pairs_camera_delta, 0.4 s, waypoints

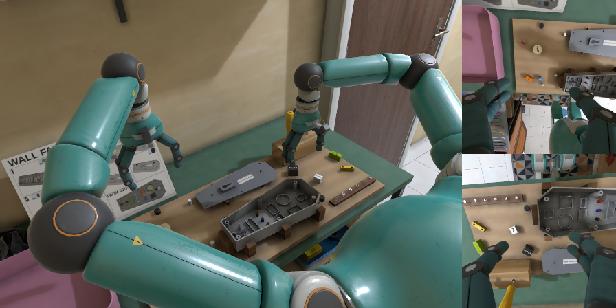R 217 -2 883, 10 82 57, -86 36 -37, 96, tips 0 -59 146, 12 54 147, -12 54 147. L -176 40 678, 8 79 60, 84 -37 38, 95, tips 0 58 146, 12 -54 147, -12 -54 147. Base. Camera 736, -7 -79 -60

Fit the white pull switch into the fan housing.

R: position x=+45 y=+30 z=+75 rotation rx=-1.8 ry=+1.9 rz=-0.7 grip=-27 thumb thumb_x=+0 thumb_y=+11 thumb_z=+0 index index_x=+0 index_y=-19 index_z=+0 middle middle_x=+0 middle_y=-19 middle_z=+0 | L: position x=+0 y=+0 z=+0 grip=-25 thumb thumb_x=+0 thumb_y=-11 thumb_z=+0 index index_x=+0 index_y=+17 index_z=+0 middle middle_x=+0 middle_y=+17 middle_z=+0 | base forward=+0 left=+0 turn_left=+0.0
